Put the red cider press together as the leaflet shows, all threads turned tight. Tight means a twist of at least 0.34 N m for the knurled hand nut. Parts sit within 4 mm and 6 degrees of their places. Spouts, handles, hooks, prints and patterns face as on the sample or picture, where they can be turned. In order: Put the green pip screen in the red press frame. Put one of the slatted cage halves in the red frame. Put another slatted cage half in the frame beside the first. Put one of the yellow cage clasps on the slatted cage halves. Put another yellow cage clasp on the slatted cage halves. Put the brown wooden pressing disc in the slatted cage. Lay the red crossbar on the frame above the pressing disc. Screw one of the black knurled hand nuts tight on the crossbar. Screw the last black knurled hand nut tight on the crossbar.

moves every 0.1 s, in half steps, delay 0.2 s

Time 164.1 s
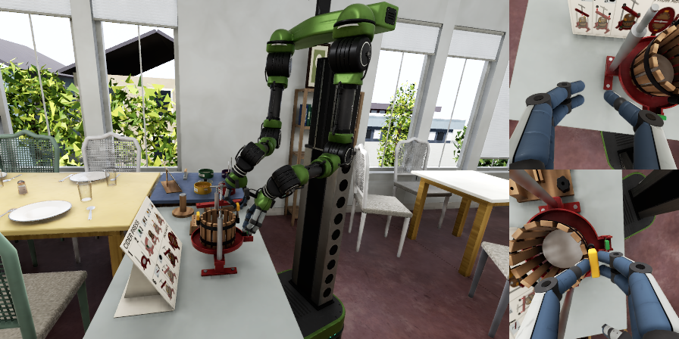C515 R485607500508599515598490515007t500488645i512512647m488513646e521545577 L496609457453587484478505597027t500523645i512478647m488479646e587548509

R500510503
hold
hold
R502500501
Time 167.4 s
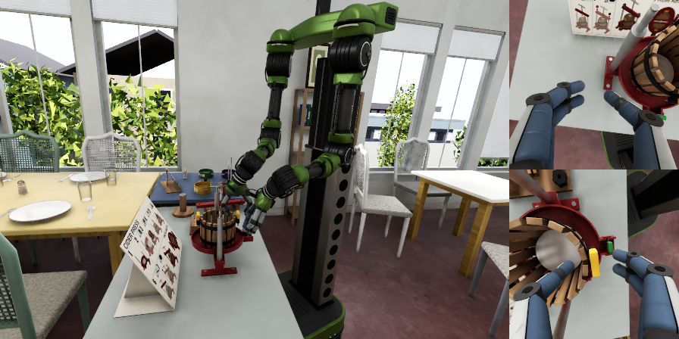C515 R485615500508599515598490515055t500463646i512535647m488535646e521545576 L496609457453587484478505597027t500523645i512478647m488479646e587548509

R500498503
R500488503
R500474503
R500460510498502503500
R497450523492506507500
R492456552483514515500
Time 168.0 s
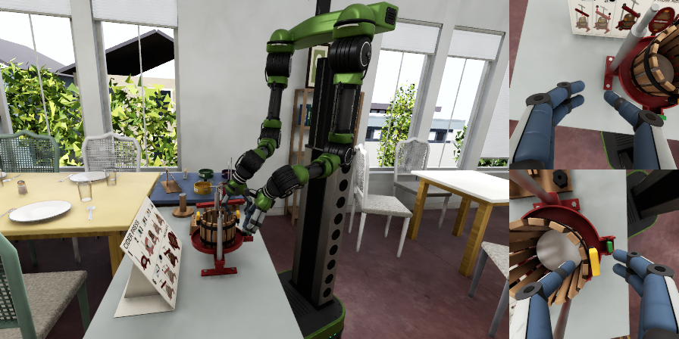C515 R485612500508599515598490515054t500464646i512535647m488535646e521545577 L496609457453587484478505597027t500523645i512478647m488479646e587548509

R485472585470524525500
R479490615463534532500
R473502636457538535500
R464510641456540534500
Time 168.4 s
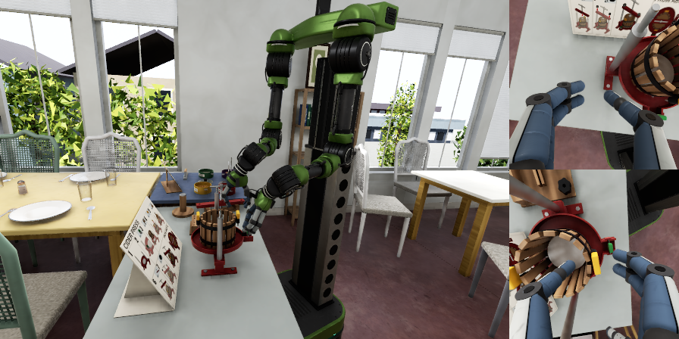C515 R483606507500600504600500507054t500464646i512535647m488535646e525548593 L496609457453587485478505597027t500523645i512478647m488479646e587548509

R450516639458540531500
R436518628465540526500
R420520615470540522500
R406520604477538517500
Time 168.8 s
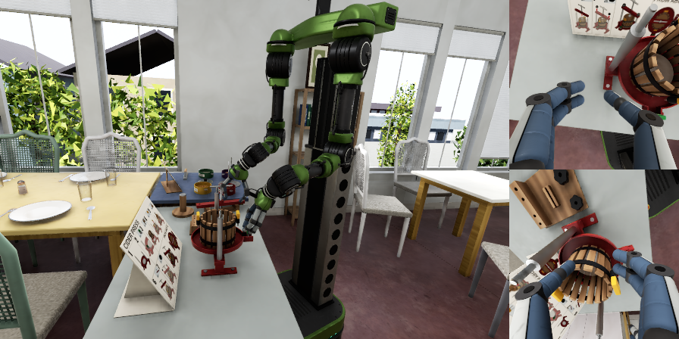C515 R478608526483597485598515486054t500464646i512535647m488535646e531547613 L496609457453587484478505597027t500523645i512478647m488479646e587548509

R397520597479536514500
R390520592484534511500
R389520591487534507500
R388520593488536506500
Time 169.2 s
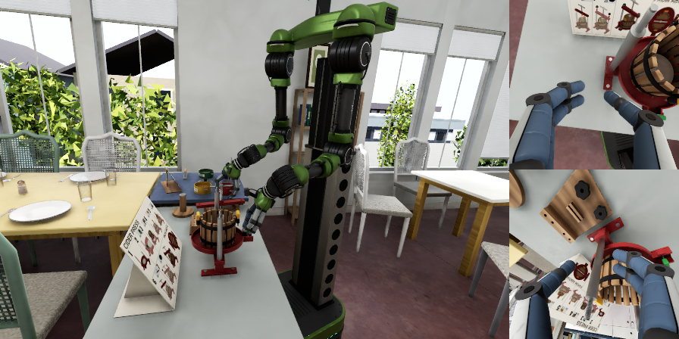C515 R461611545468591475590521461054t500464646i512535647m488535646e542544621 L496609457453587484478505597027t500523645i512478647m488479646e587548509

R388520593489536501500
R386520591490534500500
R384520590490534497500
R383518592486532495500
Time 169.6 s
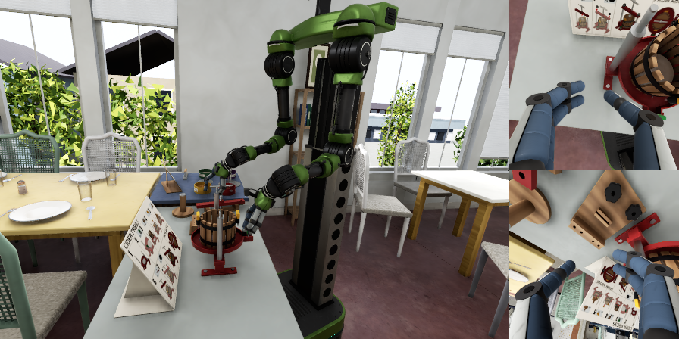C515 R445614557462589475582519445054t500464646i512535647m488535646e545545615 L496609457453587484478505597027t500523645i512478647m488479646e587548509

R385518593483532492500
R385518596482530491500
R385518596481530488500
R390518592480528487500
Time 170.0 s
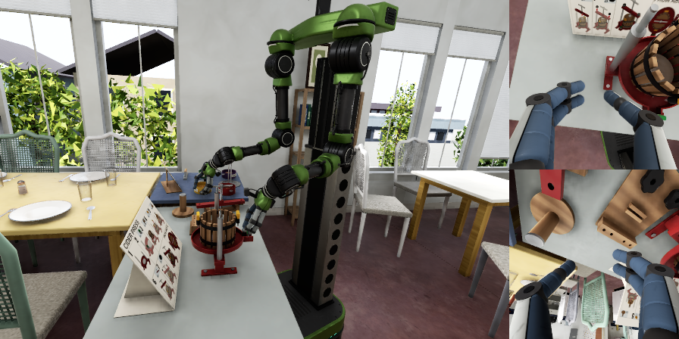C515 R427617572460588475571512431054t500464646i512535647m488535646e539547605 L496609457453587484478505597027t500523645i512478647m488479646e587548509

R401522585481526485500
R420524570483520487500
R445526548489514491500
R471520528494508495500
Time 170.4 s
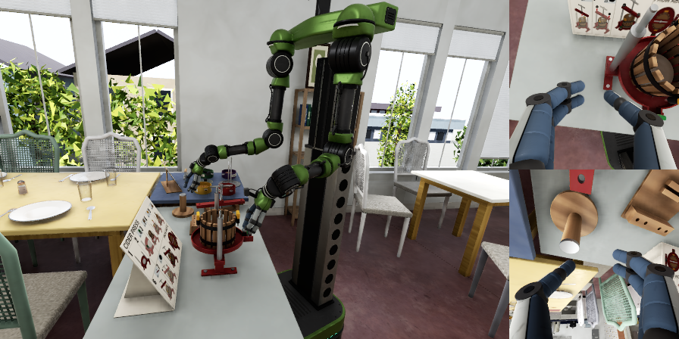C515 R409621586463588471560499420054t500464646i512535647m488535646e523548600 L496609457453587484478505597027t500523645i512478647m488479646e587548509

R487512513
hold
hold
hold
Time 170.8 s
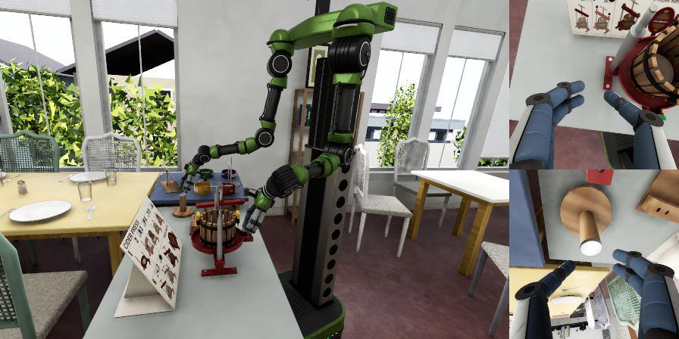C515 R402625592465588469555492417054t500464646i512535647m488535646e513547600 L496609457453587484478506597027t500523645i512478647m488479646e587548509

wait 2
R503500500
hold
R502500497
hold
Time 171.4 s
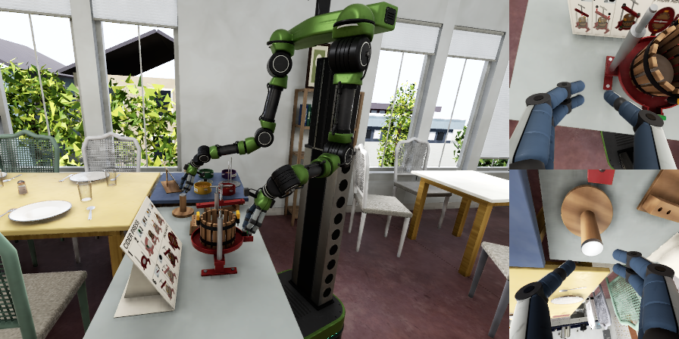C515 R402625592464588469554492416054t500464646i512535647m488535646e513547600 L496609457453587484478506597027t500523645i512478647m488479646e587548509

hold
hold
hold
R500514500
R500532500499500502500
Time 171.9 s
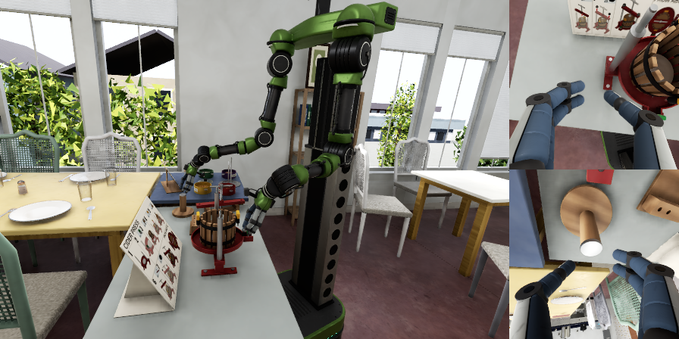C515 R402625592464588469554492416054t500464646i512535647m488535646e513547600 L496609457453587484478506597027t500523645i512478647m488479646e587548509

R500548500
R501558498
R503552500
R501542498
